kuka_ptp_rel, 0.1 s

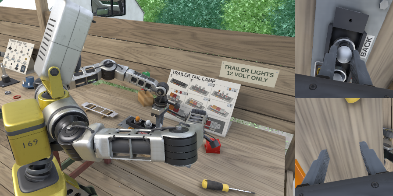R joints 110 53 -121 94 -79 74 -78, 473 -297 894, 0 0 -100, -91 -42 -1, 54. L joints 100 0 -117 57 -66 74 -14, 534 3 879, 0 1 -100, -91 -42 0, 24. Torso joints 365. Base. Camera -74 -745 1514, 51 73 -44, 83 -56 3

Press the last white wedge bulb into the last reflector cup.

L: PTP_REL {A1 -0.22, A2 -0.03, A3 -0.08, A4 -0.08, A5 -0.10, A6 -0.17, A7 -0.02}
L: GRIP(14.0)
